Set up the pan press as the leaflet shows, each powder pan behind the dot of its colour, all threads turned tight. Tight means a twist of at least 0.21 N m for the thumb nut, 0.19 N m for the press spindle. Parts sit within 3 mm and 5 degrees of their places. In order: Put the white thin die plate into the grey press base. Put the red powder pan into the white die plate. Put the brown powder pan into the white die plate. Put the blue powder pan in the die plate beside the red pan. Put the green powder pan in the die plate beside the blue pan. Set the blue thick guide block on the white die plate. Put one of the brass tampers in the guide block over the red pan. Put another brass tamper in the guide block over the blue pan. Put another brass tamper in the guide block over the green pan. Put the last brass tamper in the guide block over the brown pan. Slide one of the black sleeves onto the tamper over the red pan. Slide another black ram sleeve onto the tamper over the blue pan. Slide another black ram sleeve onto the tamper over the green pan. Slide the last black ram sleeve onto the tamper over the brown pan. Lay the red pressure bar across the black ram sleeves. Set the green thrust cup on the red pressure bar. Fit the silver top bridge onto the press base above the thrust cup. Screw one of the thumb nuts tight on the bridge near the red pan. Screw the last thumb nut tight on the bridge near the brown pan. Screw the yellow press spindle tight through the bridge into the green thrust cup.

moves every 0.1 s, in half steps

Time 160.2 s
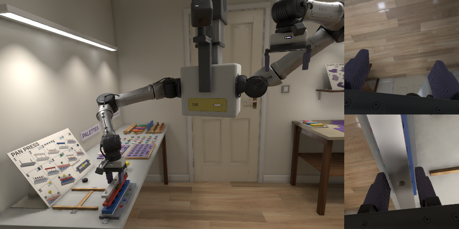C511 R429614451500600500400500510042e406533521 L590500408500600500411500545094e663459445

R496452520500492500500
R495450548500484500500
R492460579500476500500e487466575
R491480597500470500500
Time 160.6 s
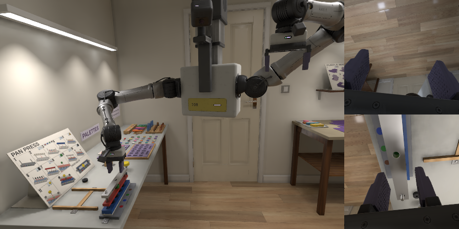C511 R428605461500600500400500499042e404527532 L590500408500600500411500545094e663459445

R489496605500466500500
R490506607502462499500
R489514603502462499500
R490520601500462500500
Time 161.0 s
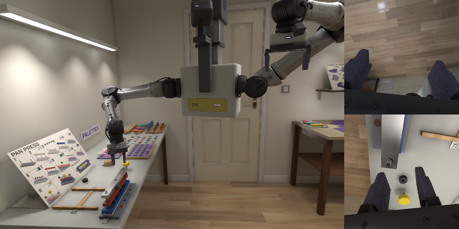C511 R426605480500600501403500476042e404524553 L590500408500600500411500545094e663459445

R490532601500464500500
R489544597500464500500
R491562583500466500500
R494578565500470500500
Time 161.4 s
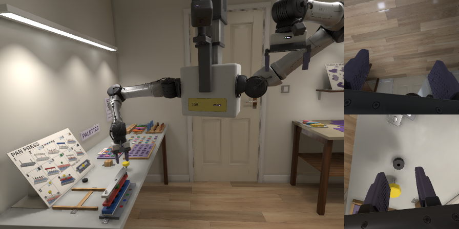C511 R424615503500600500414500448042e408523569 L590500408500600500411500545094e663459445

R497580541500476500500
R498568520500486500500
R498544506500494500500
R500518500500498500500
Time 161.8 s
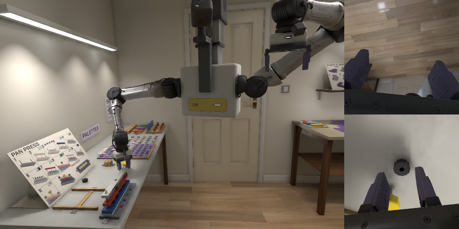C511 R424629508500600500421500439042e407527566 L590500408500600500411500545094e663459445

hold
R500500500
R498500499
R498508499
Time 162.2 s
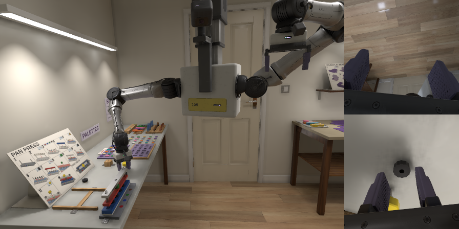C511 R424629508500600500421500438042e407527566 L590500408500600500411500545094e663459445

R498524499e495506480
R500536500
R501536498
R501528502
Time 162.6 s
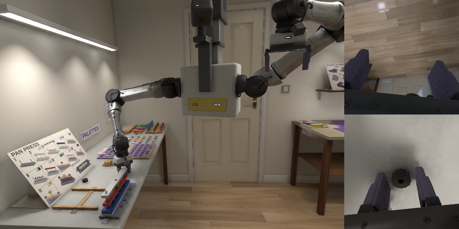C511 R423636508500600500421500438042e406529561 L590500408500600500411500545094e663459445

hold
R500502500
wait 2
R500500500500500500479
hold
